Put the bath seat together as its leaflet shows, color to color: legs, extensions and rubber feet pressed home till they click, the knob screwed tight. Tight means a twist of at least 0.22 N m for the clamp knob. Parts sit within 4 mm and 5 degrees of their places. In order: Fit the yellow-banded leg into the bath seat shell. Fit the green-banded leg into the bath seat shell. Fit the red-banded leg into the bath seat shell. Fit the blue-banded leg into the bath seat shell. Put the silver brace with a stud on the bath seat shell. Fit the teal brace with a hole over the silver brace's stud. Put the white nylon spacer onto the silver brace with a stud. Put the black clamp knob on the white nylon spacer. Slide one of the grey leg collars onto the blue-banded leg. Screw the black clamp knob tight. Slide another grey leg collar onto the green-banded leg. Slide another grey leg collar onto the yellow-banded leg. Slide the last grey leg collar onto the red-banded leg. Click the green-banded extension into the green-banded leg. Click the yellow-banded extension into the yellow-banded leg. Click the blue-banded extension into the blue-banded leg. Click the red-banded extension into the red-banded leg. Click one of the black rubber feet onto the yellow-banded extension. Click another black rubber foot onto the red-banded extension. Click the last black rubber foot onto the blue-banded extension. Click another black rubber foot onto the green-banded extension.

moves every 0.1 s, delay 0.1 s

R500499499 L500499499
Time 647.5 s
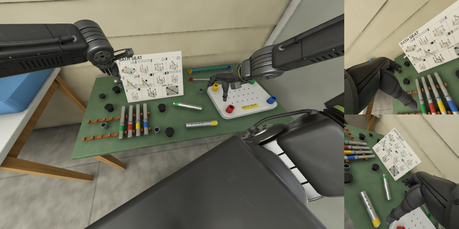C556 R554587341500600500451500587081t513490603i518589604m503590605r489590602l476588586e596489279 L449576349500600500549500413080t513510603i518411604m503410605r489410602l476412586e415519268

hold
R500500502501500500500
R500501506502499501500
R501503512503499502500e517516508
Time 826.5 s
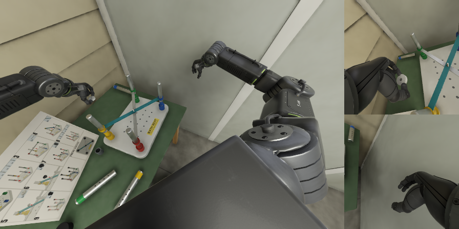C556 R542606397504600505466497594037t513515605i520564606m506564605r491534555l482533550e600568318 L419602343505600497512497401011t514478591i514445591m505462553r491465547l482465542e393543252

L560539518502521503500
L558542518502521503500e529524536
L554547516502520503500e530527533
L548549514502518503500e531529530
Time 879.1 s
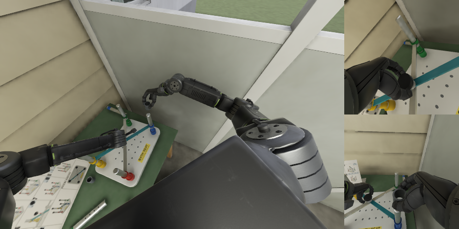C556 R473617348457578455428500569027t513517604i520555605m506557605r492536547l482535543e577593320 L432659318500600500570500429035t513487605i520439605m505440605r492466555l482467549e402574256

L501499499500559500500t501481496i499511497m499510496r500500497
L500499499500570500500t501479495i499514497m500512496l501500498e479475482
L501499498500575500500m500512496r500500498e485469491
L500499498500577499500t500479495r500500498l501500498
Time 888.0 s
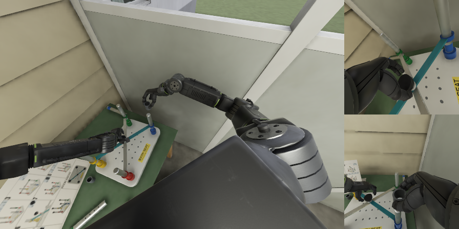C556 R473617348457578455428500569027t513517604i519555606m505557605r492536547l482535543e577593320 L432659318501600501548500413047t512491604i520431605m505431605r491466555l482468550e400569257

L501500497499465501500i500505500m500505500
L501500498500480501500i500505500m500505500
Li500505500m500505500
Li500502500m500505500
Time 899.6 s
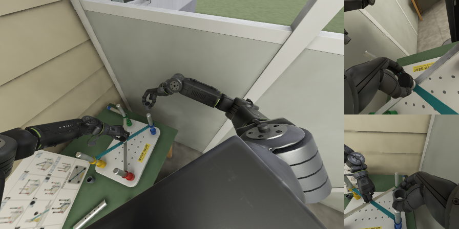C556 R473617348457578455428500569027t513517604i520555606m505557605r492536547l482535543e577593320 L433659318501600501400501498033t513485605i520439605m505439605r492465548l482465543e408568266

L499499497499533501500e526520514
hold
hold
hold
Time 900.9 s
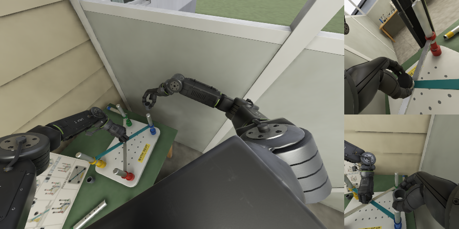C556 R473617348457578455428500569027t513517604i520555606m505557605r492536547l482535543e576593320 L432660318500600500404500528038t512487605i521436605m505436605r492465547l482465543e412572268

L500499498500448500500i500494500m500493500
L500498498500439500500i499496500m500495500r500501505l500502504
L500498498501434500500m501498500r500501504l500501503
L501498498501433499500l501501505
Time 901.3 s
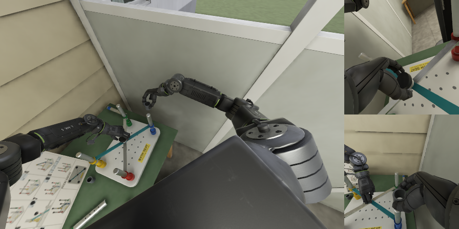C556 R473617348457578455428500569027t513517604i520555606m505557605r492536547l482535543e577593320 L432660318499600499404499471048t512491605i520430605m505430605r492466551l481467546e401567259

L502498499501432499500r500500502
L502498499501432498500l501500503
L501498499501432499500r500500502e508469516
L499498498501432499500l500500501e508482513
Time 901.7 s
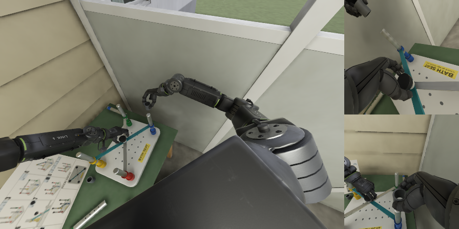C556 R473617348457578455428500569027t513517604i520555606m505557605r492536547l482535543e577593320 L433659319502600500455501411048t512492605i520430605m506430605r492466554l482467550e399557259

L497499497500432501500r500500502e505502506
Rt502514497i499494498 L496501496499432501500e499525494
L498501495498432501500e497547484
L498502494498432501500e502557484
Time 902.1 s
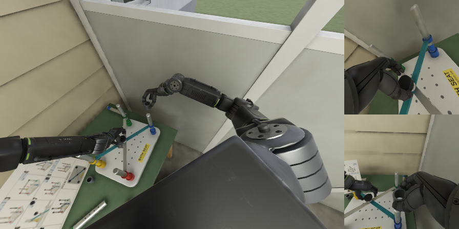C556 R473617348457578455428500569027t513517604i520555605m505557605r492536547l482535543e577593320 L433659319502600502517502401049t512492605i520430605m506430605r492466555l482467550e399561258

L498501494498434501500t501498500i500503500m500503500
L499501494498442501500t500496500i500505500m500505500
L500500496499454501500t500496500i500505500
L501500497499470501500t500495500i500505500m500505500
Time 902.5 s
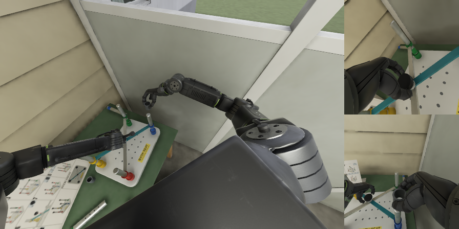C556 R473617348457578455428500569027t514517604i520555605m505557605r492536547l482535543e577593320 L432659318501600500572500431042t512489605i520435605m506434605r492466555l482467550e402574257

L501500498500483500500t500496500i500505500m500505500
Rt500514497 L501500498500493500500t500496500i500505500m500505500
L501500499500500500500t500501500i500499500m500505500
L500500499500511500500t501493499i500503500m499503499
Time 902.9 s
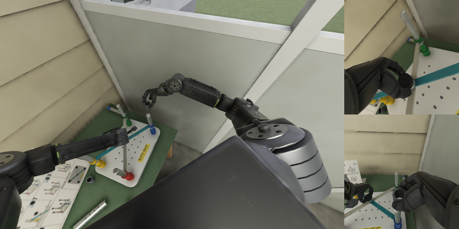C556 R473617348457578455428500569027t513517604i520555605m505557605r492536547l482535543e577593320 L432659318500600500581500442036t512487605i520438605m506438606r492466555l482467550e404577258

L500500499500525500500t502478495i499510498m499509497r500500498l500500498e489489493
L500499499500543500500t503467489i498516496m499514494
L500499499500559500500r500500497l501500498e477474484
L500499498500569500500t503466488i498518495m500517494l501500498e475475478
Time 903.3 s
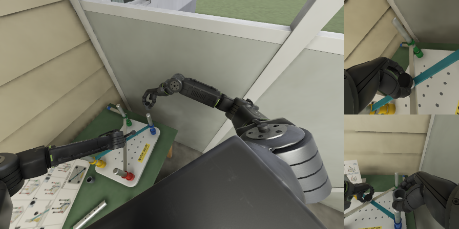C556 R473617348457578455428500569027t513517604i520555605m505557605r492536547l482535543e576593320 L432660318500600500556500417032t513484604i519438605m504439605r492466553l482467548e400572255

L500499498500575500500t503464486i498520494m500518493r500500498
L500499498501577499500r500500498l500500498
L500499498501577499500r500500498l500500498
L500499498501577499500r500500498
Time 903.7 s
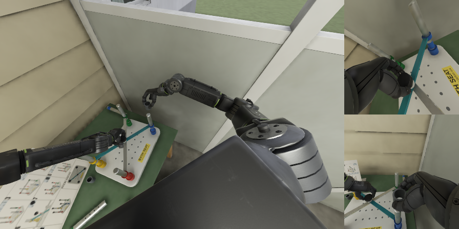C556 R473617348457578455428500569027t513517604i520555605m505557605r492536547l482535543e577593320 L433660318500600500470500405032t513484604i519438605m504439605r492466550l482467546e395563253

Rt499514497 L499498498501577499500e526473540
L499498499500577499500t503465486i499520494r500499498l500499498e528492535
L499498498499577500500e526513526
L499499497499578501500e527531521
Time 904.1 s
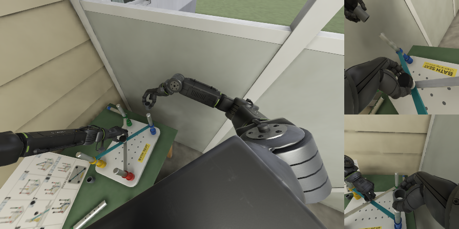C556 R473617348457578455428500569027t512517604i520555605m505557605r492536547l482535543e577593320 L433659319501600502415502448032t512484604i520439605m505440605r492466549l482466544e402558263

L498499497499575502500e530540518
L498499496499565502500t503463486r499499499l500499499e531540517
L498499497499552502500e531535515
L498499497499533501500
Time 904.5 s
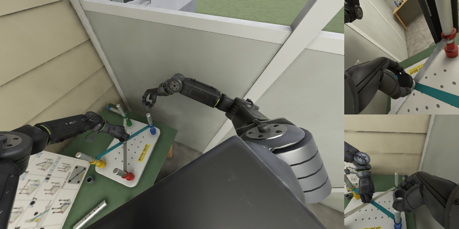C556 R473617348457578455428500569027t512517604i520555605m505557605r492536547l482535543e577593319 L433660318500600501402500518032t512484604i521439605m505440605r492465548l482465543e410569268

L498499498499518501500
hold
L499499498
hold
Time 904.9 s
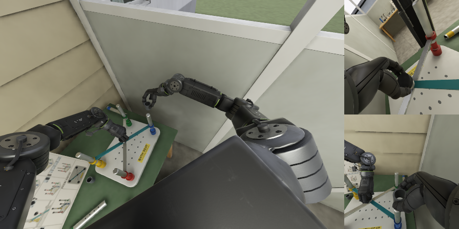C556 R473617348457578455428500569027t512517604i520555605m505557605r492536547l482535543e576593320 L432660318500600500406500534032t512484604i521439605m505440605r491465547l482465543e414572269

L499499498500500500500
hold
Rt502515497
Lt503472491i498514496m500514495
Lt501490498i499505499m500505499
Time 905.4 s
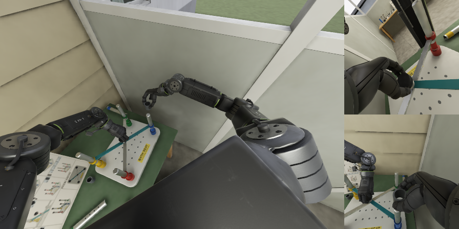C556 R473617348457578455428500569027t513517604i520555605m505557605r492536547l482535543e576593320 L432660318500600499406500534032t511484604i520439605m505440605r491465547l482465543e414572269

Lt500501500i500499500m500499500
L499499498500501500500t500501500i500499500m500499500e501505498
Lt500502500i500499500m500499500e501506498
L499499498500500500500t500502500i500498500m500499500
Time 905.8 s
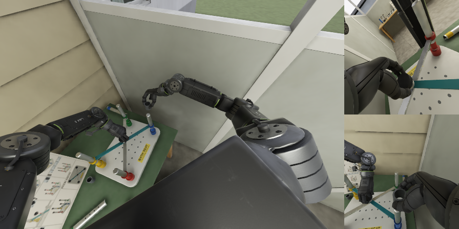C556 R473617348457578455428500569027t513517604i520555605m505557605r492536547l482535543e576593320 L432660318500600499406500534037t511487604i520437605m505437605r491465547l482465543e414573269

L499499499500498500500t501506500i500495500m500495500r500500501l500501501
L500500498500489500500t501507500i500491500m500491500r500500503l501502502
L500500498500478500500t501504500i500494500m501491499r500501503l500501504
L501499498501462500500t501501500i500498500m501497500r500501506l500501503
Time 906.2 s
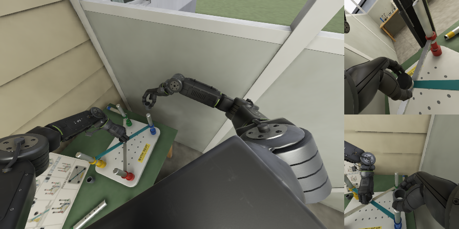C556 R473617348457578455428500569027t513517604i520555605m505557605r492536547l482535543e577593320 L432660318500600499404500526051t512492604i521429605m505429605r491465550l482467545e412573267

L500499499501449500500t501499500m501501500r500501504
L500498499501440500500r500501504l500500501
L500498498501436499500t500499500i499501500r500500502l501500501
L500498498501434499500
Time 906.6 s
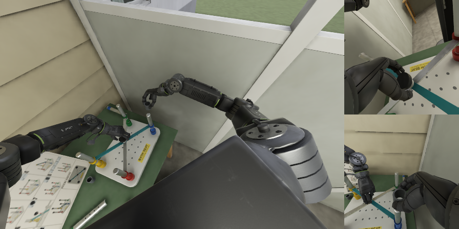C556 R473617348457578455428500569027t513517604i520555605m505557605r492536547l482535543e577593320 L432660318499600499405499470049t513492604i520430605m506430605r492466555l482467547e401567259

L501498498501433499500l500500501
L502498499501433498500l500500501
L501498499501433498500l500500501e509468518
L499498499501433499500l500500501e511481517
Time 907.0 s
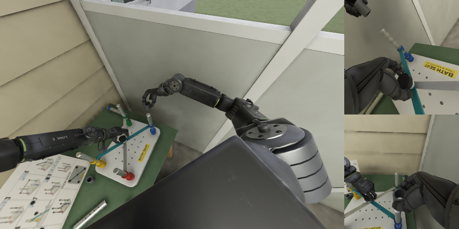C556 R473617348457578455428500569027t513517604i520555605m505557605r492536547l482535543e577593320 L433659319501600500447501415048t513491604i520430605m506430605r492466555l482467548e399557259

L497499497500433501500l500500502e505501506
L496501496499433502500e498524493
L498501494498435502500i500502500m500503500e496544484
L498502493497444501500i500505500m500505500e497550481
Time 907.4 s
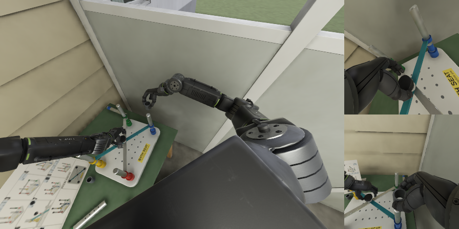C556 R473617348457578455428500569027t513517604i520555605m505557605r492536547l482535543e577593320 L432659319501600502515502401048t512492604i520431605m506430605r492466555l482467550e399560258

L499501494498455500500m500505500e502543487
L499501495498470500500i500505500m500505500e504529493
L500500497499483501500i500505500m500505500
Li500505500m500505500
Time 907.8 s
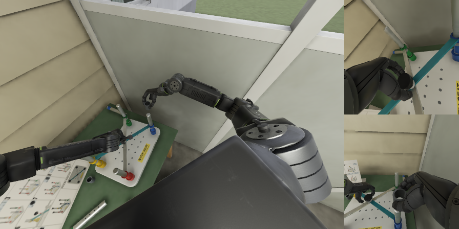C556 R473617348457578455428500569027t513517604i520555605m505557605r492536547l482535543e577593320 L432659318501600500552500415042t512491604i520436606m506436605r492466555l482467550e399571255

Lt500499500i500501500m500501500
L500500499501500500500t501490499i500504499m499504498l501500499
L500500498501503500500t502477496i499510497m499510496r500500498l501500498
L500500498500511500500t503466490i498517495m499516494
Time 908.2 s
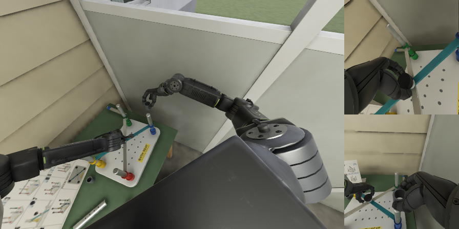C556 R473617348457578455428500569027t513517604i520555605m505557605r492536547l482535543e577593320 L432660318500600500554500416034t513486604i520439605m505439605r492466555l482467549e399572255

L500499499500523500500t503467489i498518495m500516494r500500498l500500498
L500499499500539500500t502466488i498521494m500518493r500500498l500500498e490478496
Rt500515497 L500499499500553500500r500500498
L500499499500563499500r500500498l501500498e494467504
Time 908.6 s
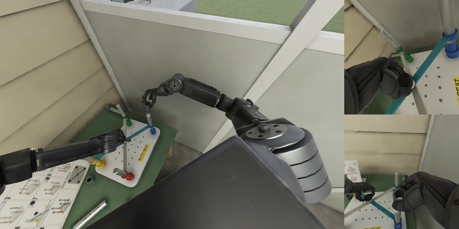C556 R473617348457578455428500569027t513517604i520555605m505557605r492536547l482535543e577593320 L432660318500600500524500403032t513485604i520440605m505440604r492466552l482467547e397567254

L500499498500568499500t503465487i497519494r500500498
L500499498500569499500
L499499497500568500500m499517494r500500498l500500498
L499499497500560500500
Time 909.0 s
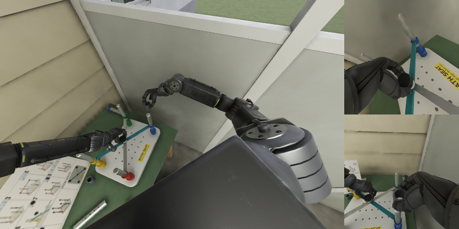C556 R473617348457578455428500569027t512517604i520555605m505557605r492536547l482535543e577594320 L433660318500600500454500411032t514485604i519440605m505440604r492466550l483467545e398558257

L499499497500548500500e513497516
L499499497500531500500t501466487i499520494r500499498l500499499
hold
L499499497500507500500t498466487
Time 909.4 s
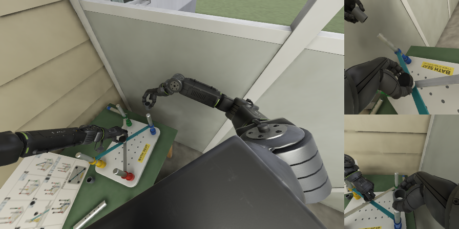C556 R473617348457578455428500569027t512517604i520555605m505557605r492536547l482535543e577593319 L432660318500600500422500437032t516484604i520439605m504440605r492466548l482466544e401557261

hold
hold
hold
L500499498500506500500
